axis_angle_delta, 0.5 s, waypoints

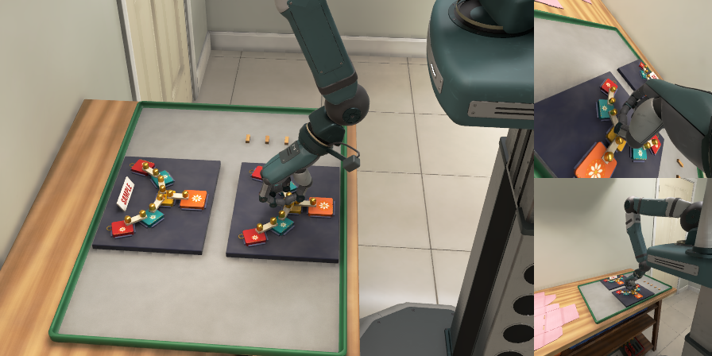R 384 95 48, -2 0 -100, 97 24 -2, 0, tips 17 39 104, 20 51 105, 6 40 64. Base. Camera 317 1045 945, 8 -75 -66, -100 -10 -1

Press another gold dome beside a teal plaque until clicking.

position: 0.5 0.9 -2.2; rotation: 0.21 0.20 0.96 0.7; thumb: 0.0 0.1 0.0; index: 0.0 -0.1 -0.1; middle: 0.0 0.0 0.0
base: 0.0 0.0 0.0
